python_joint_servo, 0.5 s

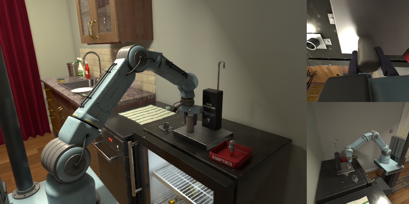R joints -12 42 -9 80 -12 69 -33, 651 68 83, 0 0 -100, 26 -96 0, 38. Torso joints 504. Base. Camera -49 -628 474, 56 78 -28, 81 -59 -4
arm.servo_j([-0.202, 0.733, -0.149, 1.394, -0.213, 1.204, -0.570])
arm.gripper.move(0.038)
torso.move(0.504)
base.move(0.000, 0.000, 0.000)

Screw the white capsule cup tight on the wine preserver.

arm.servo_j([-0.348, 0.808, -0.444, 1.313, -0.014, 1.294, 0.371])
arm.gripper.move(0.000)
